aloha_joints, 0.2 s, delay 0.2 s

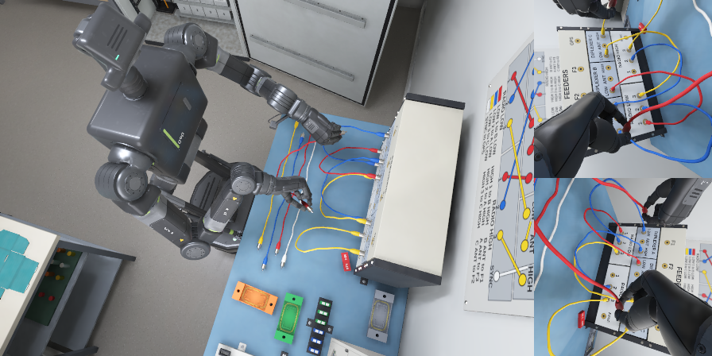R joints 21 15 -37 128 -6 -84 -30, 458 -99 182, 64 -44 -63, 58 82 2, 2, tips 13 35 124, 16 59 125, 6 45 62, -10 43 56, -22 42 51. L joints 24 20 -28 125 4 -80 -34, 495 153 194, 64 44 -63, -58 81 -2, 1, tips 12 -35 124, 17 -58 126, 7 -45 63, -10 -43 56, -22 -42 51. Torso joints 386. Base. Camera 529 -346 1150, -21 29 -93, 95 29 -12
[0.412, 0.351, -0.495, 2.181, 0.074, -1.390, -0.590, 0.01, 0.012, -0.035, 0.124, 0.017, -0.058, 0.126, 0.007, -0.045, 0.063, -0.010, -0.043, 0.056, -0.022, -0.042, 0.051, 0.372, 0.261, -0.651, 2.237, -0.108, -1.459, -0.519, 0.02, 0.013, 0.035, 0.124, 0.016, 0.059, 0.125, 0.006, 0.045, 0.062, -0.010, 0.043, 0.056, -0.022, 0.042, 0.051, 0.386, 0.000, 0.000, 0.000]

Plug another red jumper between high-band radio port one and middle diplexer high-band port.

[0.549, 0.446, -0.471, 2.033, 0.512, -1.219, -0.840, 0.00, 0.015, -0.052, 0.119, 0.018, -0.042, 0.120, 0.007, -0.045, 0.063, -0.011, -0.043, 0.057, -0.021, -0.042, 0.051, 0.487, 0.254, -0.688, 2.120, 0.172, -1.314, -0.674, 0.00, 0.016, 0.051, 0.119, 0.019, 0.043, 0.119, 0.006, 0.046, 0.062, -0.011, 0.043, 0.056, -0.022, 0.042, 0.051, 0.386, 0.000, 0.000, 0.000]
